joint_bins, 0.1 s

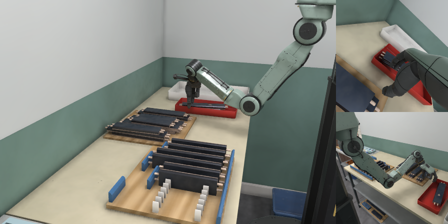R joints 19 24 96 -36 -102 56, 591 -297 902, 2 -2 -100, 2 -100 2, 75, tips 19 9 149, 31 103 150, 8 104 150, -13 49 79. Torso joints 631. Base. Camera 416 1432 1443, 16 -93 -33, -98 -18 2

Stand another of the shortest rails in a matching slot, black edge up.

117 132 121 124 124 140 166 128 128 128 128 128 128 128 128 128 128 128 128 128 128 128 128
